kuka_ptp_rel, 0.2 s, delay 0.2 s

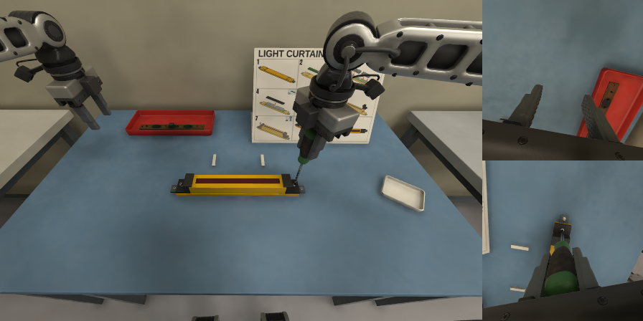R joints 100 45 -96 112 -83 89 -45, 405 -165 172, 0 0 -100, -93 -36 0, 29. L joints 101 42 -110 53 104 -84 -83, 570 377 152, 1 0 -100, 100 -5 1, 57. Torso joints 455. Base. Head -2 49. Camera 118 -3 465, 66 -3 -75, -4 -100 0

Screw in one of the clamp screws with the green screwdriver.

R: PTP_REL {A1 0.87, A2 -0.47, A3 -1.07, A4 -0.33, A5 0.37, A6 -0.25, A7 24.80}
R: GRIP(19.2)
